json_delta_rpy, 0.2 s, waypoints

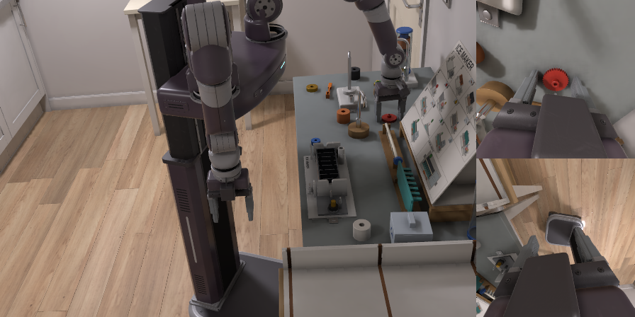R 175 -393 121, 0 0 -100, -94 -35 0, 74. L 415 343 13, -1 0 -100, 89 46 -1, 67. Base. Camera 694 -1330 993, -38 74 -55, 91 39 -11

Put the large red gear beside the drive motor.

{"right": {"position": {"x": 0.1, "y": 0.0, "z": 0.0}}, "left": {"position": {"x": 0.6, "y": 0.7, "z": -0.4}, "rotation": {"roll": 0.1, "pitch": -0.2, "yaw": 0.0}, "grip": 0.34}, "base": {"forward": 0.0, "left": -0.1, "turn_left": 0.0}}
